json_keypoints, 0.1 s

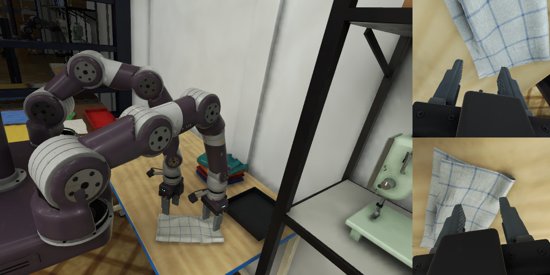R 495 -90 62, 0 0 -100, 3 -100 0, 54. L 400 52 62, 1 -1 -100, -88 -47 -1, 54. Base. Camera 33 -604 711, 55 72 -41, 82 -56 11
{"right": {"points": [495.1, -90.7, 182.5, 494.3, -53.5, 62.6, 496.2, -127.2, 62.3]}, "left": {"points": [398.6, 52.9, 182.3, 367.3, 34.7, 62.0, 433.0, 69.6, 62.6]}, "base": [0.0, 0.0, 0.000]}

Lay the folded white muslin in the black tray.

{"right": {"points": [484.3, -96.1, 183.5, 478.5, -59.3, 63.7, 490.0, -132.1, 63.4]}, "left": {"points": [408.1, 54.5, 182.5, 374.7, 40.3, 62.2, 444.2, 67.0, 62.8]}}
